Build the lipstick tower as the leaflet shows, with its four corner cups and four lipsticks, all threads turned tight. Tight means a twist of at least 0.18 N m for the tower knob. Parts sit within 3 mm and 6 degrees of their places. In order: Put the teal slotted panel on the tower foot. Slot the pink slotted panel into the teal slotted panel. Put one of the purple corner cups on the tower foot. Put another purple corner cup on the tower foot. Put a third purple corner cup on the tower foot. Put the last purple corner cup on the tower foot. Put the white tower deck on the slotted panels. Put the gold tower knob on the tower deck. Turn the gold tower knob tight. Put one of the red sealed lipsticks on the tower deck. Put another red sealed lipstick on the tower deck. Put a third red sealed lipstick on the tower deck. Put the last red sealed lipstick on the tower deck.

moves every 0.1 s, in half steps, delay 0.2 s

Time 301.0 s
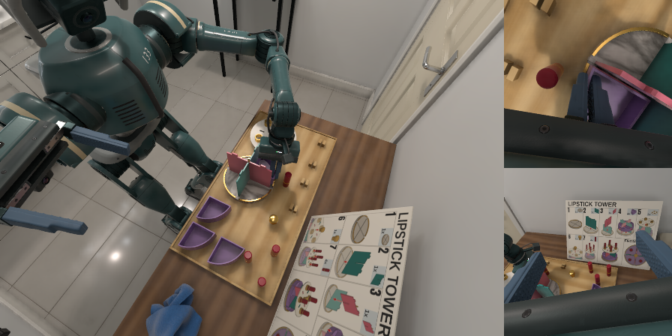C560 R456565283595530487489490401110e357595254 L519656335494595470401498515004e516608427

L499508498
L500508500
L500508500
L500508500
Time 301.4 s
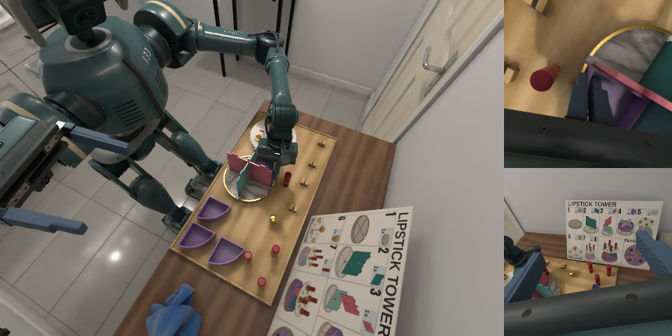C560 R456565283595530487489490401110e357595254 L518657334494595470401499516004e516608426

L500506500
L500504500
hold
hold
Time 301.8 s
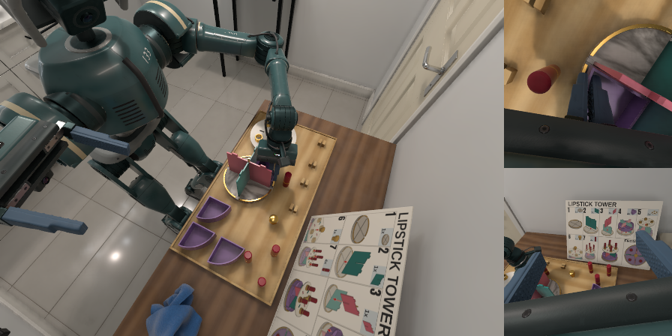C560 R456565284595530487489490401110e357595254 L518659334494595470401499516004e516609426

hold
L500500500500500500510
hold
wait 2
L500498500
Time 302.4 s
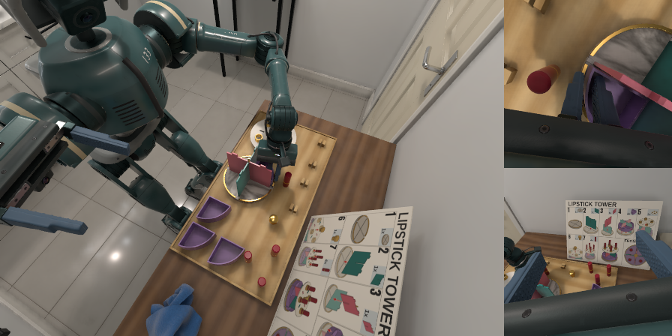C560 R456565284595530487489490401110e357595254 L518659334494595470401499516014e516609426

L500488500
L501474502
L501460504
L501454504
L500462503
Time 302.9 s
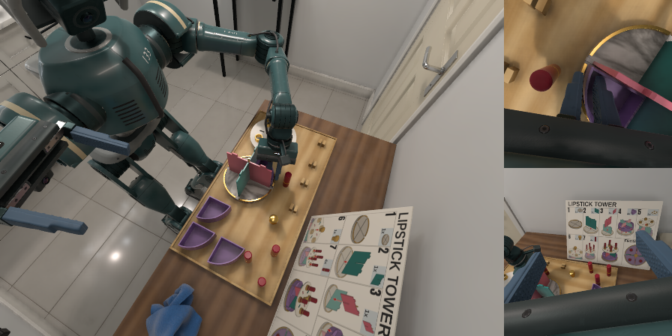C560 R456565283595530487489490401110e357595254 L518656335494595470401499516014e516608427

L501474502
L500488503
L500496500
hold
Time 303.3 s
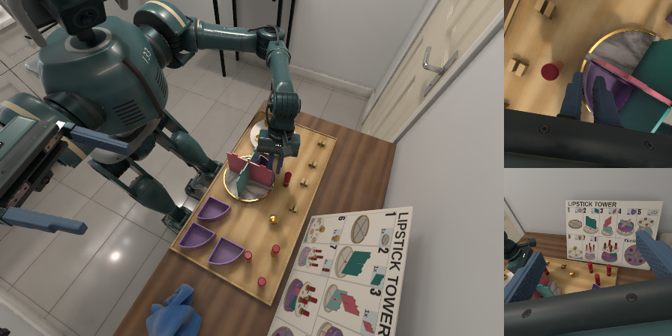C560 R456565283595530487489490401110e357595254 L519648335495595470401499516014e517604427

hold
R507516496498494507460 L502494514497494500500
R516534491496488514460 L506486532497488500500
R526556488494482524460 L513476555496480498500
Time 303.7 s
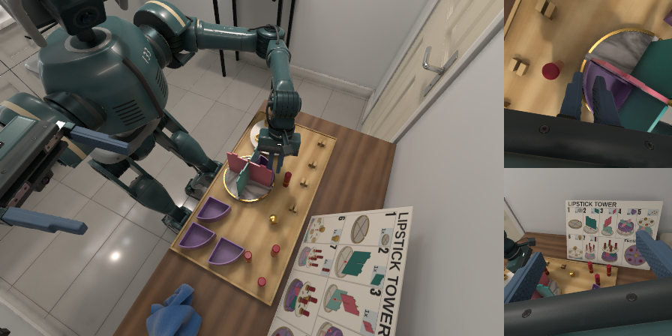C560 R456565283595530487489490401110e357595254 L519648335494595470401499516014e517604427

R532576485492478531460 L517466571493472498500
R529590493492478531460 L517460581493468498500e487478588
R521600503494478529460 L517460586493468498500
R516604510494478529460 L518458590493466498500
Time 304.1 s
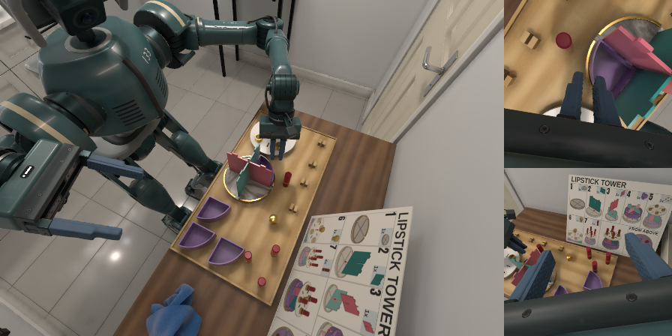C560 R462577281589545497504485401082e358595254 L521643346500594466400501501014e516602440

R513602515491478529460 L520458589494466500500
R507604517491476529460 L520458589494466500500
R506604519494476529500 L520460589493466498500
R509602516492476531500 L521458588495466497500
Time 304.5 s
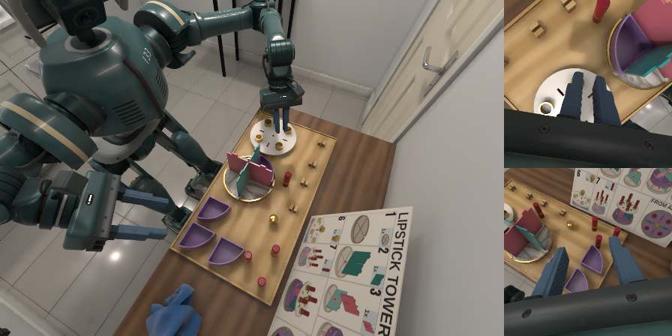C560 R466599283577563508524483405046e356589255 L525634366511592462403502476014e510599460

R512600511491476532500 L518460585495468497500
R515602505491476532500 L516468573494472500500
R517600504492474531500 L515474559494478500500
R517598504492474531500 L510480545497484500500
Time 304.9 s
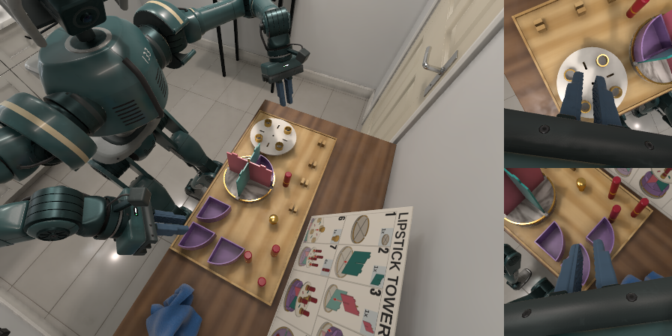C560 R467621286558580517545486412015e363570257 L529625385523589462412502452014e500596477

R517594504492476531500 L507486529499488498500
R515582502494480527500 L503494513
R511568501494482521500 L501498504
R508548501495488515500
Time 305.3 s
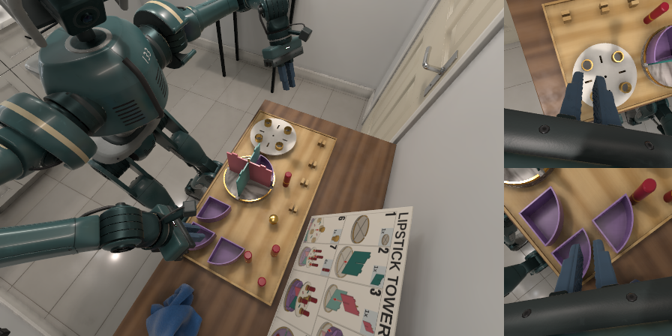C560 R470643287534592520563494423015e387561257 L532620395529588462420501441014e493596484

R504530502498492510500
R503514500
hold
hold
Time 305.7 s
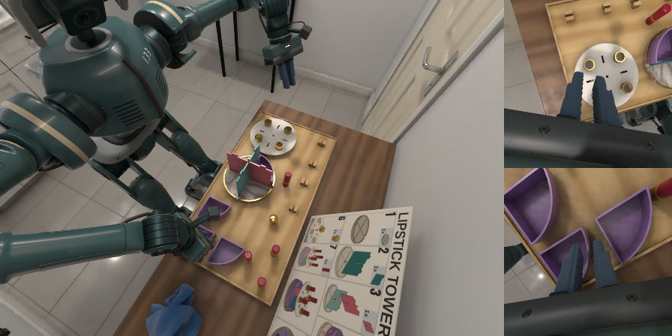C560 R472654287520596520571500430015e401562257 L532620396529588463420501440014e493596484

R500500500498500501500
hold
R500500500500500500500
R499502498
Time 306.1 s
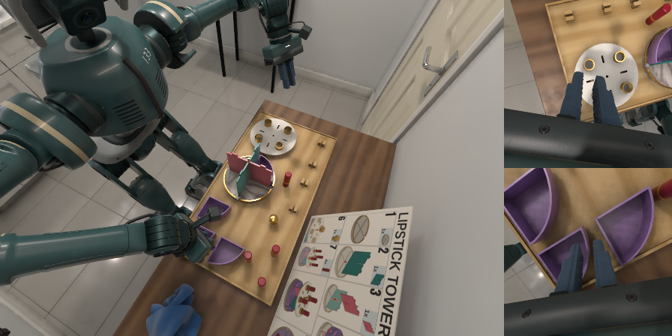C560 R472654287519596520571500430015e401562258 L532620395529588463420501440014e493596484

R498512501
R500524506501502502500
R504534507
R505536506
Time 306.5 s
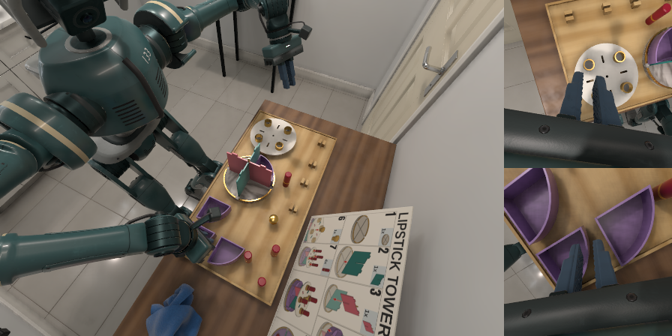C560 R472656287519596520571500430015e402562257 L532620395529588463420501440014e493596484

R505530506
R504522505
R503512503
hold
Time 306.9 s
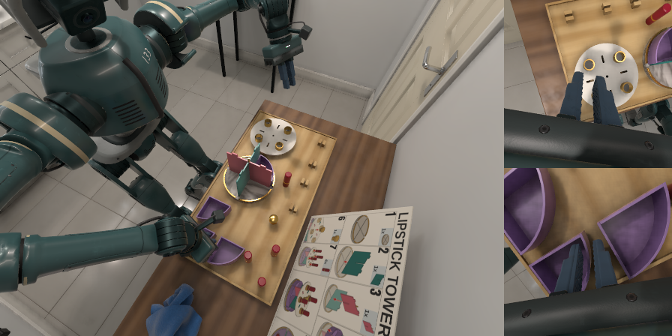C560 R473663288519596520571501429015e408565258 L532620395529588463420501440014e493596484

hold
R500498500500500500486
hold
R500500500
hold
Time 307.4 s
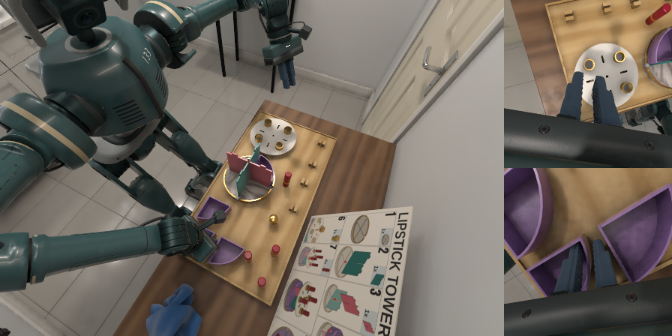C560 R474664289519596520571501429013e408565258 L532620395529588463420501440014e493596484

hold
hold
R500482500
R498462501500502500500
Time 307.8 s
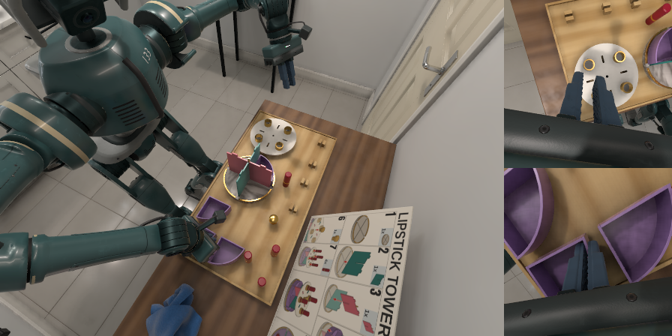C560 R474664289519596520571501429003e408565258 L532620395529588463420501440014e493596484

R502436509500512500500
R506422519500526500500e475458517
R508432533500542500500e483464517
R507454542500554500500e498476513
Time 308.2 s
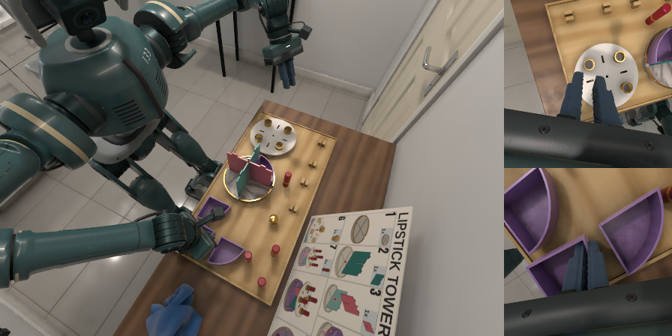C560 R474656289520596520568501427003e405561259 L532620395529588463420501440014e493596484

R510476545503558500500e512486511
R510488545503560500500e525494510
R508500546502562499500e538502510
R508506546502562499500e545508509
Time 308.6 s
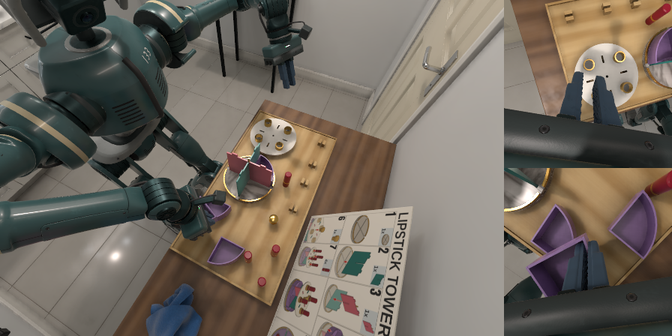C560 R476645298526596510532501405003e406555263 L532620395529588463420501440014e493596484

R507512544503560500500e553518509
R507514544503562500500e560524511
R507516544502562499500e566534509
R505518546502560499500e568572496
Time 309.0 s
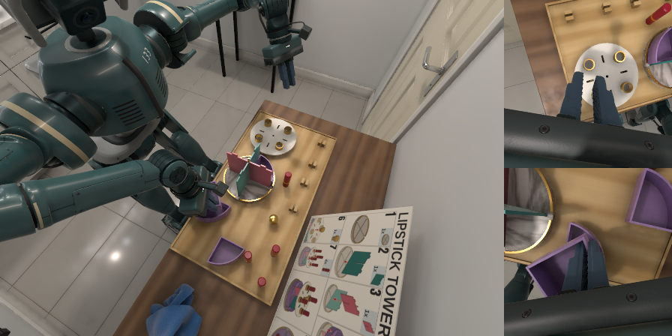C560 R477646307528596499492501400003e414557264 L532620395529588463420501440014e493596484

R505516536503550500500e556594485
R503508516503526500500e528562489
Re507520496
hold
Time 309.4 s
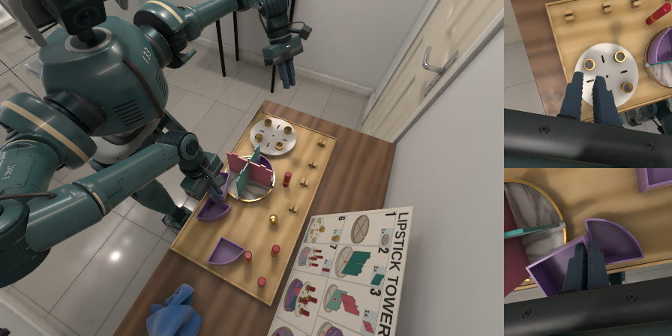C560 R478650316525596487451501413003e427570264 L532620395529588463420501440014e493595484

R500500500500500500500
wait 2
R500500497
R499498493500502500500
R500496484
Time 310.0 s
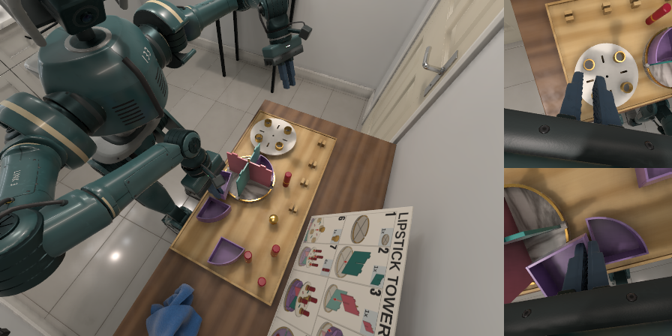C560 R479650316525596487449501414003e428572263 L532620395529588463420501440014e493595484

R500492476500504500500
R499490469500504500500
R497486460500506500500e465488488
R495482449500508500500e457482487
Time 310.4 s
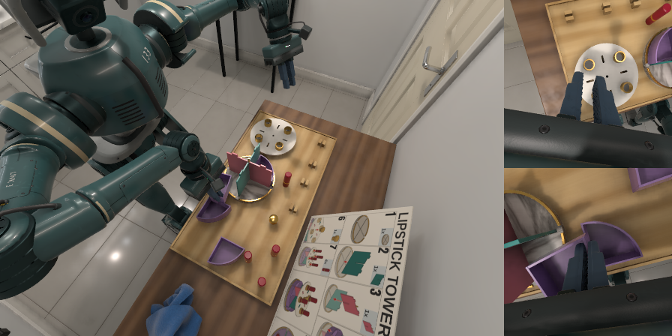C560 R479649313525596486447502415003e426572262 L532620395529588463420501440014e493595484

R494478439500510500500e449484484
R490474431500510500500e442486482
R485470422498512501500e435486483
R480466416498516501500e429486485
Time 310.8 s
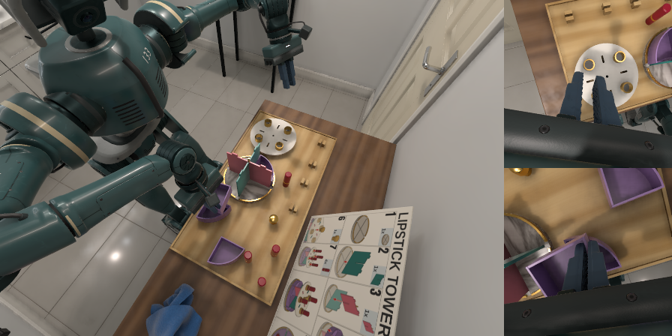C560 R478645302524596485442502418003e416569258 L532620395529588463420501440014e493596484

R474464416500516500500e426490488
R467462417500516500500e424490492
R463464418498518501500e427492495
R458464422498518501500e426498498
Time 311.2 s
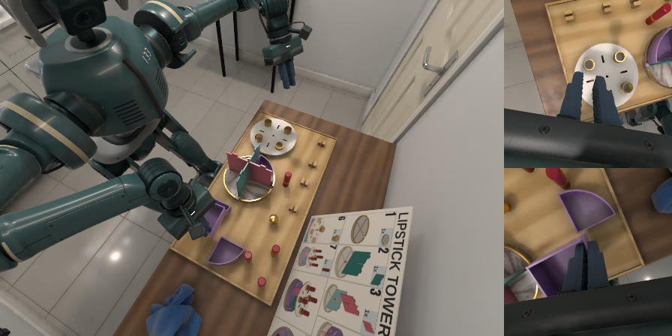C560 R473638285522596483434502425003e401567255 L532620395529588463420501440014e493596484

R453466425500518500500e426504501
R448468429500518500500e429508501
R446474435498518501500e433512503
R444480442498516501500e437518504
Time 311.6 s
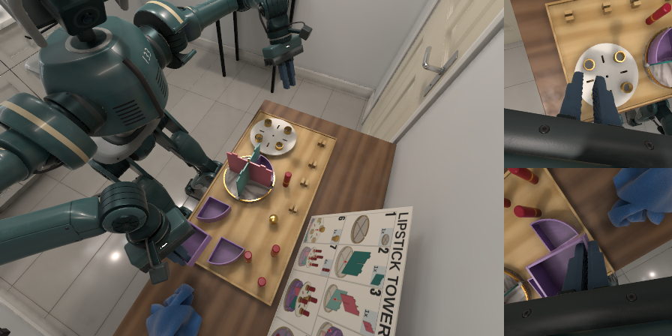C560 R464631268520596481425503434003e384567254 L532620395529588463420501440014e493596484

R444484448498514501500e440526505
R445490455498514501500e446532502
R447498464498512501500e452538502
R452504473498508501500e457542503
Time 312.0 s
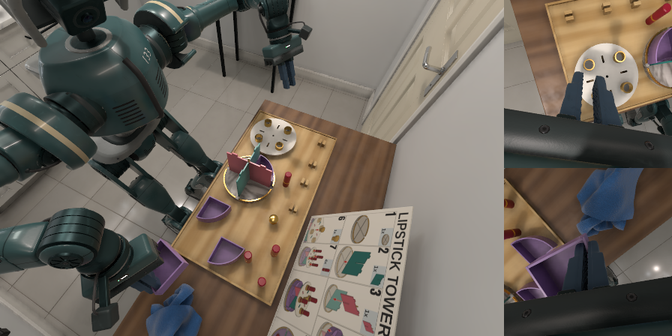C560 R453626256518596479418503443003e369571255 L532620395529588463420501440014e493596484

R460508482e466550501
R468512488e475554498
R476516494e486558496
R484514500e492548497
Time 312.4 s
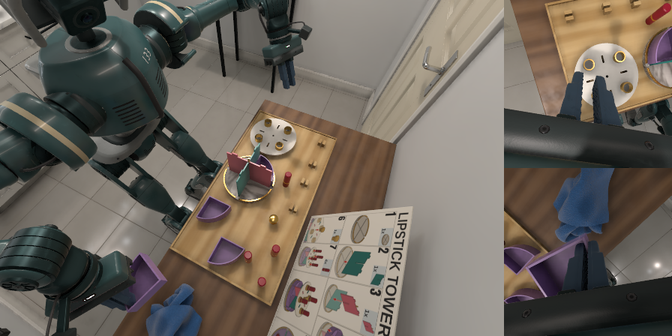C560 R443627250517596478415503447003e360582255 L532620395529588463420501440014e493596484

R493510504500498500500e497534497
R497508505500496500500e494500502
R497514508500494500500
R499518514500490500500e492482507
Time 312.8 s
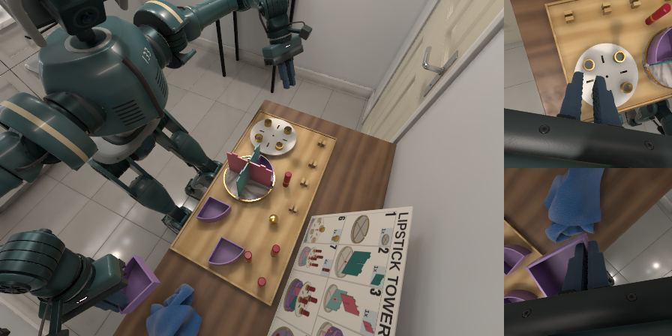C560 R440629249517596478416503447003e358592254 L532620395529588463420501440014e493596484

R505516517500490500500e498496501
R510514518500488500500e506502498
R513514521500486500500e515536490
R518512527500484500500e525574483
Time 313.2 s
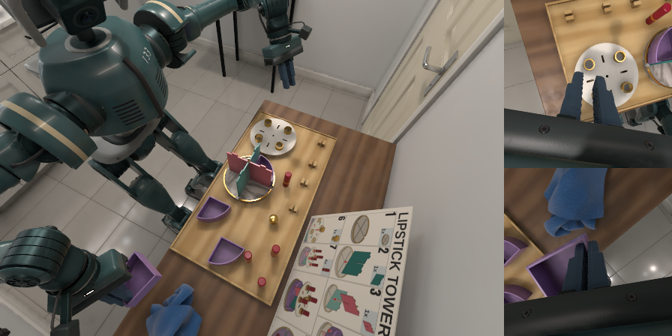C560 R440633253518596479420502441003e356589255 L532620395529588463420501440014e493596484

R524512530500482500500e535578482
R526510533500478500500e540562489
R530504537500476500500e540548489
R531502539500476500500e545536490
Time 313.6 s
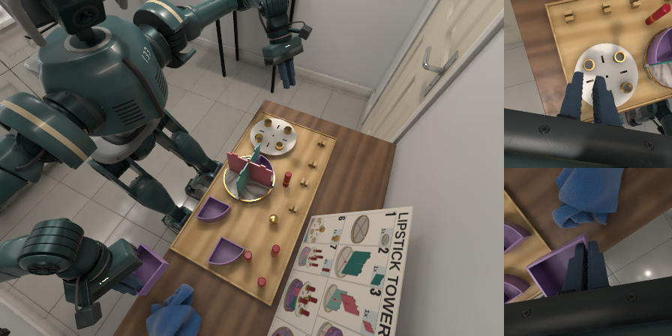C560 R444636258520596481427502432003e361600253 L532620395529588463420501440014e493595484

R531500539500476500500e546530492
R531498539502474499500e543522494
R530496537502474499500e540514494
R529494539500476500500e543510494
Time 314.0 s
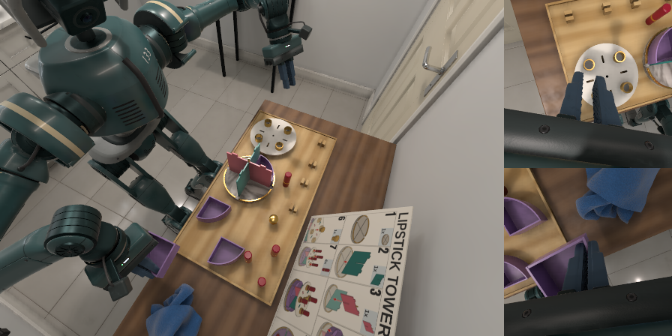C560 R451636267524596485443502418003e373610250 L532620395529588463420501440014e493595484

R526492536500478500500e541506496
R522492531500480500500e534502497
R519492528503480500500e530502498
R517492525503482500500e526498499
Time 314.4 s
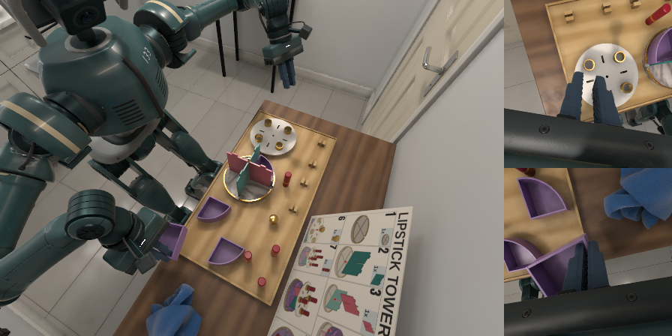C560 R456635274526596489457501410003e380612250 L532620395529588463420501440014e493595484

R516494521500486500500e526498499
R512494516499490498500e518498500
R508496512500492500500e513498499
R504496507
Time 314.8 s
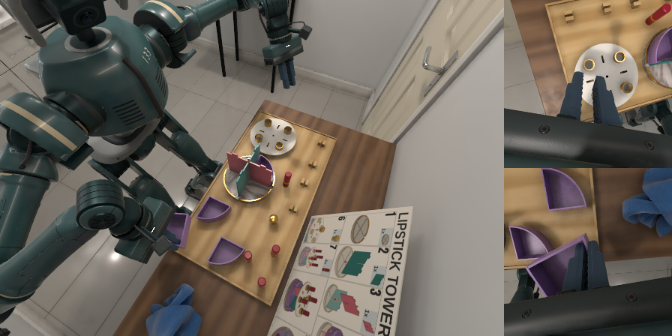C560 R460633280527596493469502405003e386612249 L532620395529588463420501440014e493595484

R501498504500498500500
hold
hold
R508508515500504500500
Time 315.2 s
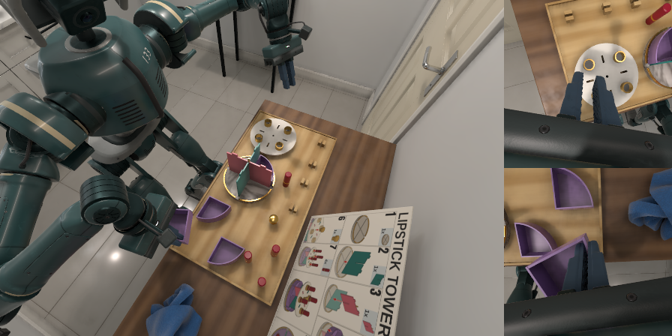C560 R461632281527596494473501404003e388612249 L532620395529588463420501440014e493595484

R516516534500510500500e537506502
R526526557500518500500e558496502
R533534574500522500500e576488505
R538538583500524500500e594484513
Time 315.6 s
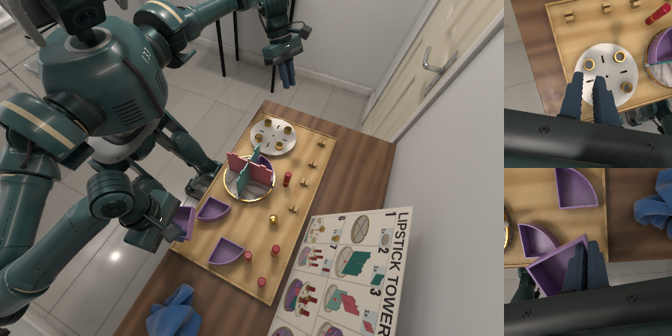C560 R464634286527596492468501405003e395612249 L532620395529588463420501440014e493595484

R541540589500526500500e605480523
R541542589500528500500e608476533
R541540586500526500500e608484544
R540538576501522502500e593494546
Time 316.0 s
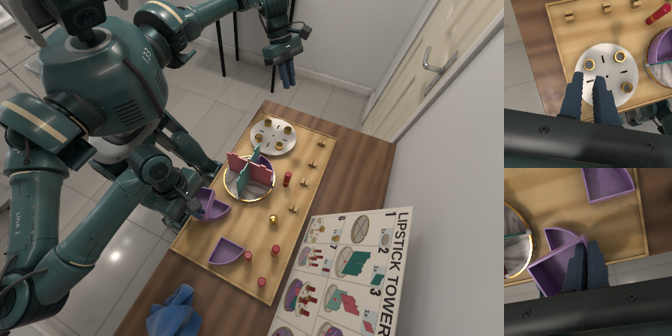C560 R471642302525596487453500412003e411609252 L532620395529588463420501440014e493595484

R540536564501518502500e579494548
R539532551500512500500e561498542
R537530539502508499500e544506536
R532526525502506499500
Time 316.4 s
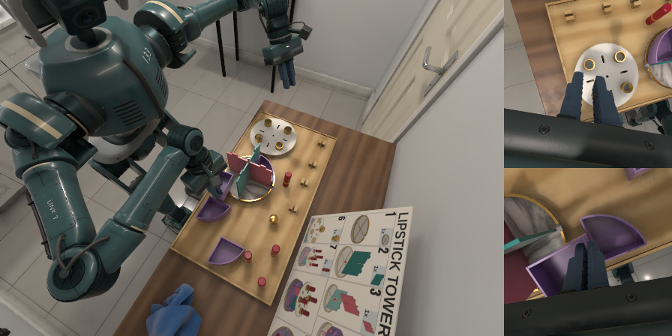C560 R479650319521596482438499421003e432607262 L532620395529588463420501440014e493596484

R523518514
R511508506
hold
hold
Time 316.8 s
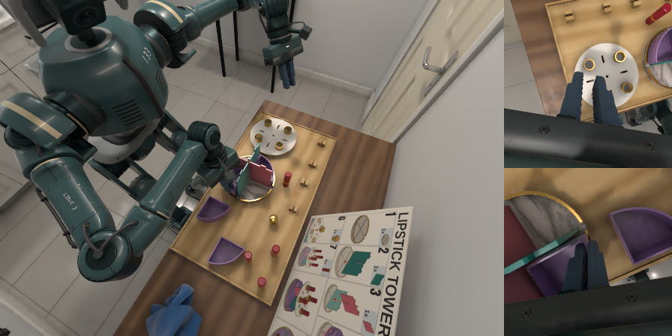C560 R486656325521596482435500424003e440608268 L532620395529588463420501440014e493595484

R500500500
hold
R503502500
R504504499498500501500
R504506499
R503506500
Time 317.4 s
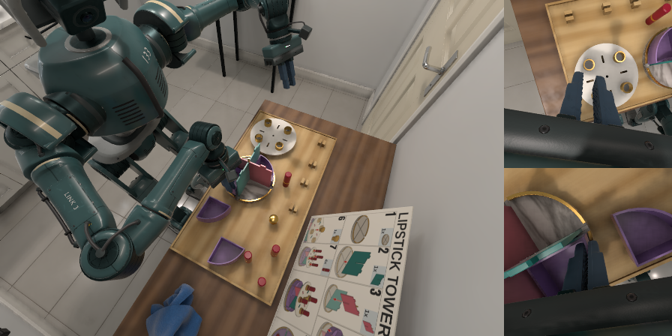C560 R487656325521596482435500424003e440609268 L532620395529588463420501440014e493595484

R501508502
R500510500
R500510500
R500508500
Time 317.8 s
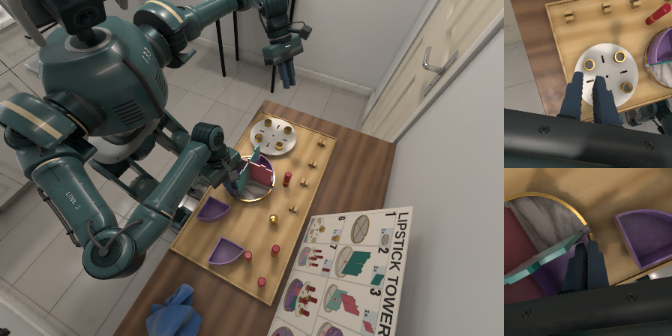C560 R488658325520596481435499424003e440609269 L532620395529588463420501440014e493595484

R500506500
hold
hold
R500502500500500500511
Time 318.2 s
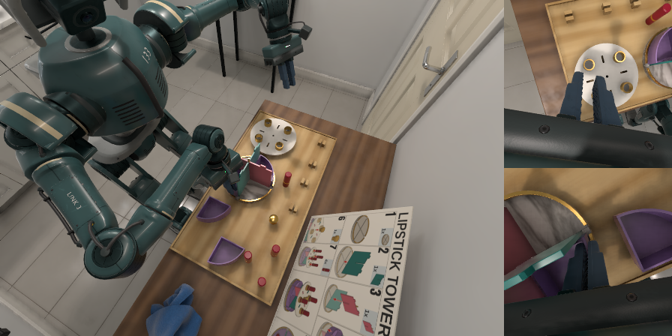C560 R488660325520596481435499424003e440610269 L532620395529588463420501440014e493595484

hold
hold
hold
R500498500
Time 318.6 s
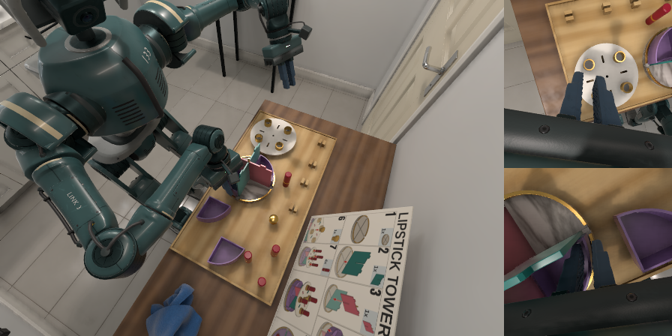C560 R488660325520596481435499424014e440610269 L532620395529588463420501440014e493595484

R498486501
R497472503
R497460503
R497454503
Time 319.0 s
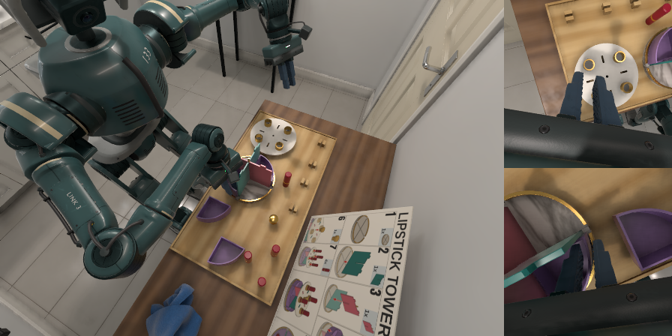C560 R487658325520596481435499424014e440610269 L532620395529588463420501440014e493595484

R498462504e506472500
R500474503e503470497
R500488500
hold
